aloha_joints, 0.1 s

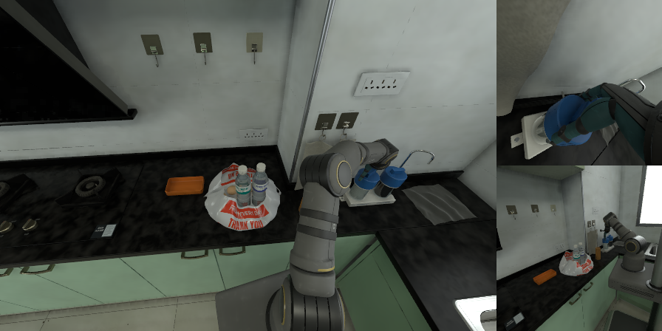R joints 22 50 -51 78 50 35 -18, 400 -482 158, 0 0 -100, 42 -91 0, 78, tips 22 -4 105, 20 87 105, 4 87 106. Torso joints 552. Base. Head -16 44. Camera 20 135 728, 69 -20 -70, -28 -96 0
[0.381, 0.873, -0.893, 1.357, 0.880, 0.605, -0.306, 0.97, 0.022, -0.004, 0.105, 0.020, 0.087, 0.105, 0.004, 0.087, 0.106, 0.552, 0.000, 0.000, 0.000, -0.281, 0.768]

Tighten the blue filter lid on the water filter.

[0.382, 0.820, -0.921, 1.337, 0.851, 0.680, -0.297, 0.97, 0.020, -0.004, 0.104, 0.018, 0.084, 0.106, 0.004, 0.088, 0.106, 0.552, 0.000, 0.000, 0.000, -0.282, 0.768]
